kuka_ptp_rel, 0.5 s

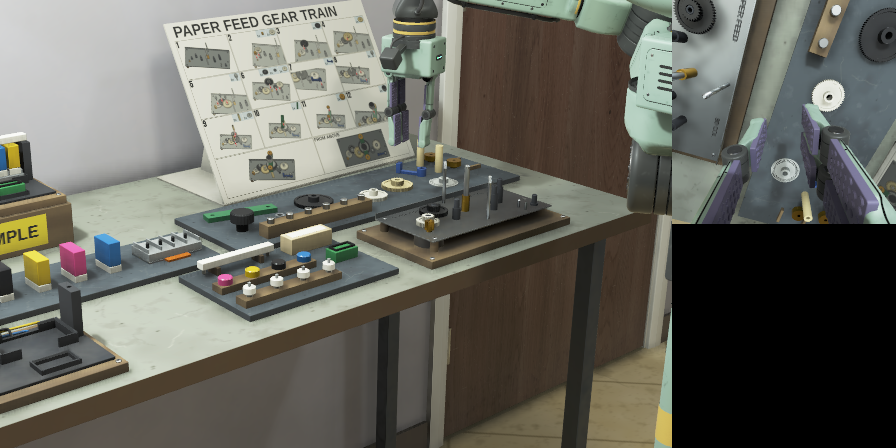R joints 55 108 -75 103 -68 100 -55, 685 4 122, -1 1 -100, 95 31 -1, 30. Torso joints 553. Base. Camera -505 1156 570, 72 -61 -34, -64 -77 1

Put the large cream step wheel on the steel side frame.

PTP_REL {A1 -3.08, A2 -4.55, A3 -6.66, A4 -10.05, A5 -7.21, A6 -2.40, A7 -9.34}
